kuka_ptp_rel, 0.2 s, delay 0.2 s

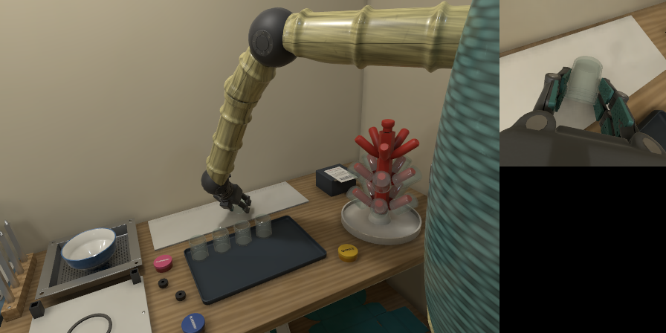R joints 98 -14 -2 70 -66 -39 -46, 901 -195 44, 29 -57 -77, -89 -45 0, 51. Torso joints 820. Camera 72 430 673, 70 -58 -42, -67 -74 -9

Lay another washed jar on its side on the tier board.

PTP_REL {A1 -0.07, A2 0.02, A3 0.01, A4 -0.09, A5 0.02, A6 -0.02, A7 -0.05}
GRIP(41.4)
